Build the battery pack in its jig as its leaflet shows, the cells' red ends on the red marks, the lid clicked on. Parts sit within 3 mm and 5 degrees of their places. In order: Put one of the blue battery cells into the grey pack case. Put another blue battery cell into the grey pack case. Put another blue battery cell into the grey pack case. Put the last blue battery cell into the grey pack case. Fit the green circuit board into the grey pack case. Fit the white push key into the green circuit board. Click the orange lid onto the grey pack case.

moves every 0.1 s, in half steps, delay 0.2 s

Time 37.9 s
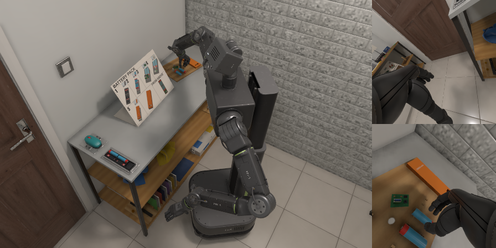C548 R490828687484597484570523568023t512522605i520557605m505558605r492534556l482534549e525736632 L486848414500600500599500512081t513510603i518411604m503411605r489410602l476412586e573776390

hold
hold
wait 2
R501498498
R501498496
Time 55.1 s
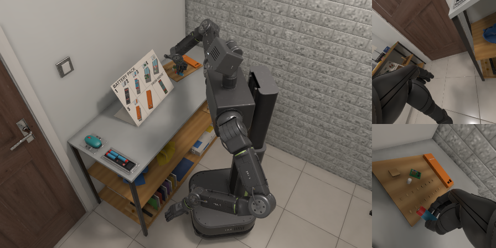C548 R486823659489598482548521585013t513526605i520552605m505552605r492534549l482534544e530724632 L486848414500600500599500512081t513510603i518411604m503411605r489410602l476412586e573776390

R462500334500426500500
R452500337500424500500
R447498338500420500500r500501499
R439500342502418501500
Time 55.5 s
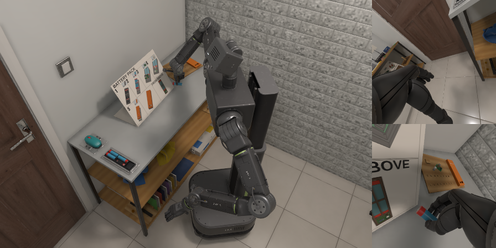C548 R481823631498598481510519598013t513526604i520552605m505552605r492534548l482535543e531722631 L486848414500600500599500512081t513510603i518411604m503411605r489410602l476412586e573776390

R434500344501416502500
R430500345501416504500
R428498345501414504500
R424498348501414504500
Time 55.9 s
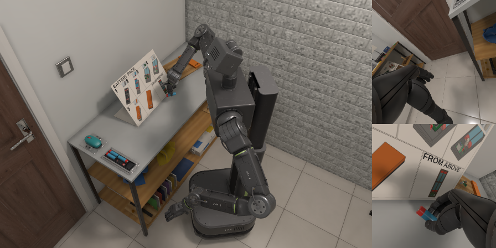C548 R471823604507598484463518591013t513526604i520552605m505552605r492535547l482535543e525733632 L486848414500600500599500512081t513510603i518411604m503411605r489410602l476412586e573776390

R423498351501414504500e422600465
R421498351501412504500e415588454
R419498350501412504500e409576446
R419498350501412504500
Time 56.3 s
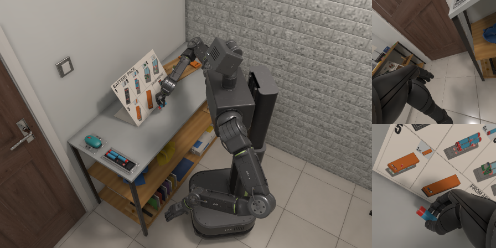C548 R458823579513599490424517562013t513526604i520552605m505552605r492535547l482535543e514752629 L486849414500600500599500512081t513510603i518411604m503411605r489410602l476412586e573776390

R419500352499414504500
R420498354500414506500
R420500354499416504500
R420498354497418505500e414530409
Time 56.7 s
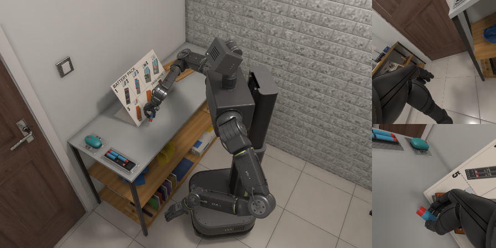C548 R444823554515599498402515516013t513526604i520552605m505552605r492535547l482535543e498765619 L485849414500600500599500512081t513510603i518411604m503411605r489410602l476412586e573776390

R419498352497422505500e414520403
R421498351497424505500e416510394
R423498353497428505500
R425498352495432505500
